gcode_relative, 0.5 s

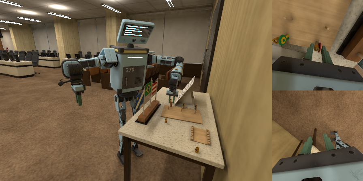R 356 -599 239, 0 0 -100, -100 -4 0, 38. L 394 248 66, 0 0 -100, -81 -59 0, 27. Base. Camera 1180 -729 568, -78 54 -31, 56 83 2

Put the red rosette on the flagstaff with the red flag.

T2 G91 G1 X0.3 Y0.1 Z0.1 A0.0 B0.0 C0.0 S17.8
